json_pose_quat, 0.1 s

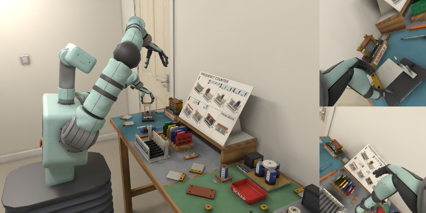R 477 38 455, 0 -1 -100, 100 0 0, 81, tips 13 -10 103, 18 89 104, 3 90 105. L 613 521 105, -3 -4 -100, -93 37 1, 51, tips 12 -7 105, 17 -70 106, 3 -70 105. Base. Camera 13 -1033 658, 39 86 -33, 91 -42 -2
{"right": {"position": [0.477, 0.038, 0.455], "rotation": [0.001, 0.707, 0.707, -0.003], "gripper": 0.081, "thumb": [0.013, -0.010, 0.103], "index": [0.018, 0.089, 0.104], "middle": [0.003, 0.090, 0.105]}, "left": {"position": [0.613, 0.521, 0.105], "rotation": [0.023, 0.559, -0.829, 0.008], "gripper": 0.051, "thumb": [0.012, -0.007, 0.105], "index": [0.017, -0.070, 0.106], "middle": [0.003, -0.070, 0.105]}, "base": [0.000, 0.000, 0.000]}

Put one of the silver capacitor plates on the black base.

{"left": {"position": [0.613, 0.520, 0.102], "gripper": 0.036, "thumb": [0.013, -0.028, 0.102], "index": [0.017, -0.058, 0.104], "middle": [0.004, -0.062, 0.104]}}
